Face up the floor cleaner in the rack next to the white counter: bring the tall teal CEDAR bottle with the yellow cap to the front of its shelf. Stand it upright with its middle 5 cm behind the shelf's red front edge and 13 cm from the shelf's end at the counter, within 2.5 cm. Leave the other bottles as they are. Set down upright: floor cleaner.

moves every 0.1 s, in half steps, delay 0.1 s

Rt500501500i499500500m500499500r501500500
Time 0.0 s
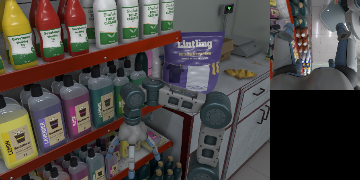C527 R496661427500600500494500400160t500407658i593500658m500593658r407500658e564605418

R503496506500500502500t500512500i488500500m500488500r512500500
R506492513501498504500e511502489
R514484530503496508500t500511499i489500499m500489499r511500499e522502483
R520474548506496513500t500504500i497500500m500497500r503500500e533500492
R531462567507494519500t500508501i488500502m500488502r512500502e544502496
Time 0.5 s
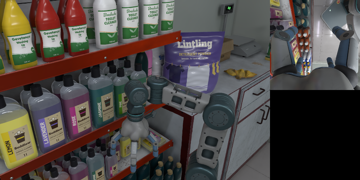C527 R498658434494600502496502400140t500421657i580500658m500580658r420500658e568605416

R536456580509492523500t500504500i496500500m500495500r505500500e552500499
R539454586511492525500m500498499r502500499
R541454585513494527500t500505500i494500500m500494500r506500500
R543454587515494526500t500517500i476500500m500476500r524500500
R541454585517492526500t500498499i501500499m500501499r499500499
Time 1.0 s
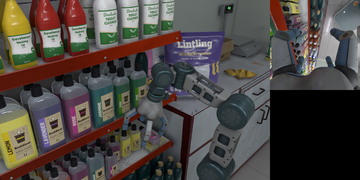C527 R507647454473596510501511401124t500428658i572500658m500572658r428500658e579605416

R543456587519492526500m500508499
R545456587520494528500t500490500r487500499
R543456585520494528500t500497500
R543458585520494528500
R543460587522494527500
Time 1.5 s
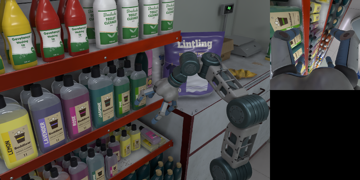C527 R520634480447581524504531405131t500425657i575500657m500574658r425500658e589605416

R541460587522492529500
R537462586522492529500
R533466586522494529500
R525470586522494529500
R519472586522492529500e529514553
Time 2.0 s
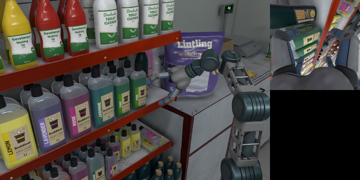C527 R529623503427559534500550414131t500425657i575500657m500575658r425500658e596605425

R509480584520492528500
R500486579517492526500
R490492562515494522500
R491496541510496515500
R494498519505498509500
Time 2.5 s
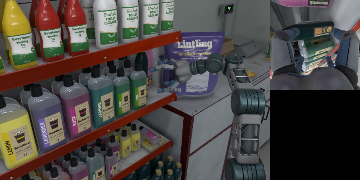C527 R529619521415537536494562422131t500425657i575500657m500575658r425500658e599610440

R497498506502500504500
hold
hold
R498500500t500501500i499500500r501500500
R497500506502498504500
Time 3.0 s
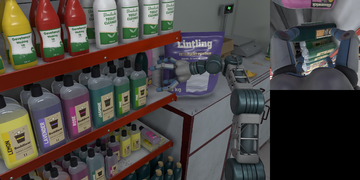C527 R529619522414536536493563422131t500425657i575500657m500575658r425500658e599611440

R494500515505498505500
R488498530507496511500
R481496539512492515500
R470500546512492519500
R462502547513492521500
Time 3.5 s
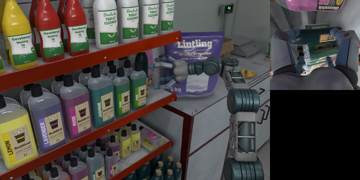C527 R525618530409523534490568427130t500426657i574500657m500575658r426500658e598615449

R454504536510492519500
R453506526508494515500
R460504515504496512500
R469504508501496508500
R474504505501498506500
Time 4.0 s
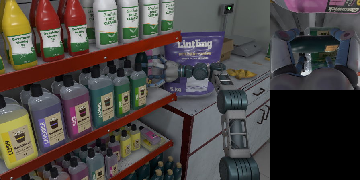C527 R513619537405510529486571431130t500426657i574500657m500575658r426500658e593621459

R476504503501498504500t500505500i494500500m500496500r504500500
R480502501
R484502502500500502500t500505500m500496500r504500500
R492502501500500502500t500501500m500499500r501500500
Rt500506500i491500500m500492500r508500500
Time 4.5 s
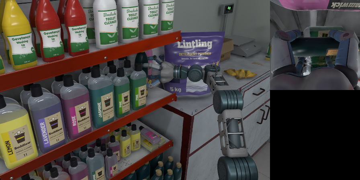C527 R509620538404507529484570431121t500431657i569500657m500571658r430500658e591622460

Rt500501500i499500500m500497500r502500500
hold
hold
Rt500505500i499500501m500496500r505500500
Rr505500500
Rt500505500i499500500m500496500
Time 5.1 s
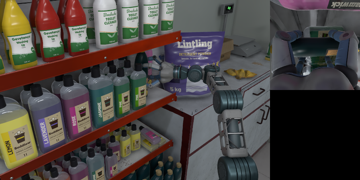C527 R509620538404507529485570431110t500436657i568500658m500565658r435500658e591622460

Rt500500501i501500500m500496500r499500500
Rm500496500
Rt500505500i493500500m500494500r507500500
Rt500516498i478500499m500481498r522500498
Rt500524497i465500496m500467495r535500495
R500498500t500525496i463500494m500464493r537500493
R502494500t500522497
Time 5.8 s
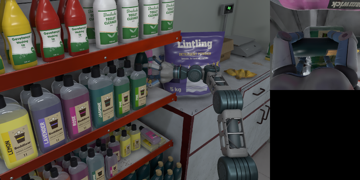C527 R509620537404507528485570431099t500442657i562500658m500560658r439500658e591622460

R504488501500502500500m500465493
R506484501500506502500i468500495
R506480497502508502500
R503484496
R501488496
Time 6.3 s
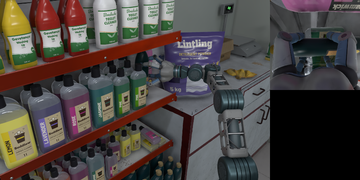C527 R510618538406507532482571432098t500443657i561500657m500560658r440500658e591619457

hold
hold
hold
hold
hold
hold
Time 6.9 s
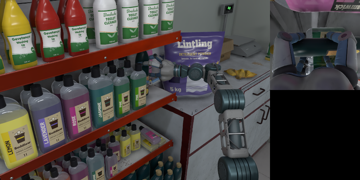C527 R510617538406507532482571432098t500443657i561500657m500560658r440500658e591619457

hold
R507496495500502500500i469501495m499465493r535501493
R515496490500504500500i469501495m499465493r535501493
R528496484500506500500i469501495m499465493r535501493
R540496483500506500500i469501495m498465493r535501493
R548496480502508500500i469501495m498465493r535502493
R550496480502508500500i469501495m498465493r535502493e533484457
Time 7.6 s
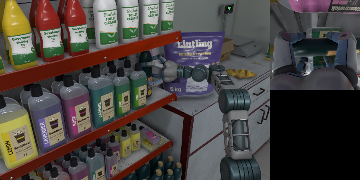C527 R516617535407507537479571432098t500443657i561500657m500560658r440500658e596615449

R538498481500506500500i469502495m498465493r535502493
R527500487500504500500i469502495m498465493r535502493
R515504492500502500500i469502495m498465493r535502493
R509506495i469502495m498465493r535502493
R505506495i469502495m498465493r535502493
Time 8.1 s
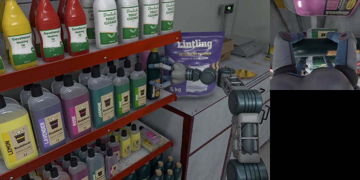C527 R524618532409507541476571434098t500443657i561500657m500560658r440500658e600613443

R502508498i469502495m498465493r535502493
Ri469502495m498465492r535502492
R502498498i469502495m497465492r535502492
Ri469502495m497465493r535502493
Ri469502495m497465493r535503493
R500500498t500515498i476502497m498473496r527502496
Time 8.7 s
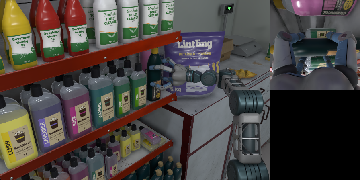C527 R525620531409507541476571434098t500443657i561500657m500560658r440500658e600613443

Rt500505500i492501500m499491500r509501500
Rt500499500i501500500m500501500r499500500
Rt500497500i503500500m500503500r497500500
Rt500496500i504500500m500504500r496500500
Rt500483500i515500500m500515500r485500500
Rt500482500i516500499m500516499r483500499
Rt500486500i513500499m500510499r491500499
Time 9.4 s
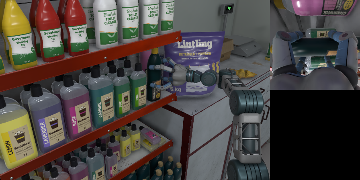C527 R525620531409507541476571434122t500429657i572500658m500571658r429500658e600613443

Rt500498500i501500499m500502499r499500499
Rt500503500i497500500m500498500r503500500
hold
Ri498500500
R502500500500502498500t500495500i505500500m500505500r494500500
R508500497t500486501i516500500m500516500r484500500
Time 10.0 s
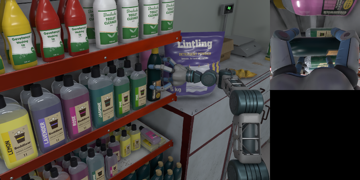C527 R525620531409508541476571434134t500423657i577500657m500576657r424500658e600613443

R517500492497502494500
R536500483493504489500t500491500r490500500
R551498475490508483500i503500500
R561500470487510477500
R565504470484512472500
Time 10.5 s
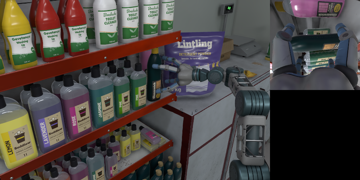C527 R534620527413518545479569431160t500409658i592500657m500591657r408500658e603610437

R563506472484512470500
R555506475487510473500
R538504483490506481500
R523502489493504489500
R509502495497502494500
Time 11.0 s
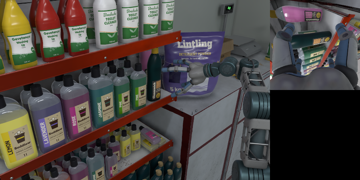C527 R549622521424543548487564424160t500409658i592500657m500591657r408500658e606607428

hold
R500500500
hold
hold
hold
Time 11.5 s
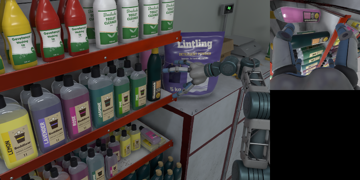C527 R549622520424543549488564424160t500409658i592500657m500591657r408500658e606607428

hold
hold
hold
hold
hold
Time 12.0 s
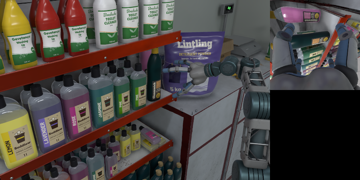C527 R549622520424543549488564424160t500409658i592500657m500591657r408500658e606607428

done
